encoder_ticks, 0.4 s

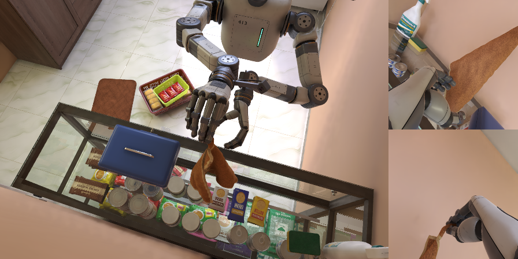R joints 115 3 -86 47 4 -47 83, 697 -7 1414, 96 -4 -26, 26 -2 96, 0, tips 15 41 125, 21 52 126, 5 45 125, -13 47 121, -28 49 109. L joints 68 27 -68 115 -1 -86 153, 564 9 1116, 77 -60 -22, -62 -79 0, 57, tips 15 -11 124, 21 -83 126, 4 -82 125, -12 -84 122, -27 -85 109. Torso joints 555. Camera 911 46 1949, -38 -14 -91, -29 96 -3
3352,2083,1072,2588,2092,1511,2989,0,15,41,125,21,52,126,5,45,125,-13,47,121,-28,49,109,2824,2351,1270,3353,2035,1075,3789,57,15,-11,124,21,-83,126,4,-82,125,-12,-84,122,-27,-85,109,555

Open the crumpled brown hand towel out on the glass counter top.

3367,2075,1083,2558,2094,1556,2985,1,21,83,100,18,26,113,5,36,119,-12,47,121,-28,49,109,2779,2404,1307,3356,2039,1183,3772,57,15,-10,124,21,-83,126,4,-83,125,-12,-83,122,-27,-85,109,554
